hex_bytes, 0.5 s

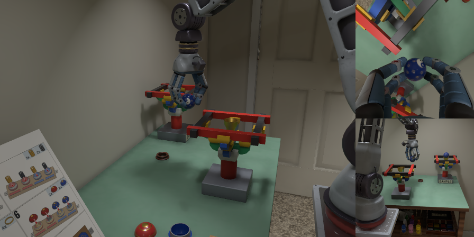R 29 238 888, -1 100 1, -89 -1 -45, 31, tips 19 -23 146, 18 24 146, -18 25 146, -18 -24 146. Base. Camera 1263, -1 32 95, 100 2 0

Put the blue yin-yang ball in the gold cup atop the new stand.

CF163659F7F57F5C8FDFB800800800800800800800800800800800800800800800
